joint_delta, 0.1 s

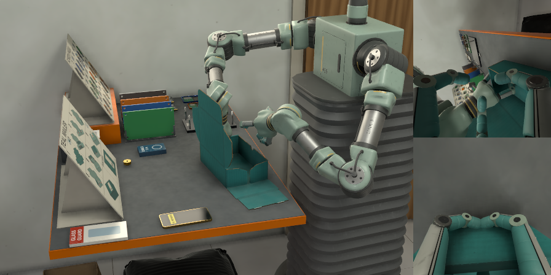R joints 86 21 -114 96 -125 92 76, 467 -129 4, -3 -19 -98, -90 43 -6, 6, tips 0 -9 129, 6 0 129, -13 11 131. L joints 30 32 -48 130 -133 65 163, 361 -47 133, 12 -89 -44, -31 39 -87, 48, tips 0 32 133, 28 -16 133, -27 -16 132. Torso joints 419. Base. Camera 993 1624 887, -24 -88 -40, -96 28 -3

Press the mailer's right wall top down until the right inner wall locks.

R494488489489494504502499t500515489i482493481m524482478 L596425371486340543344501t500500500i500500500m500500500 B500500500
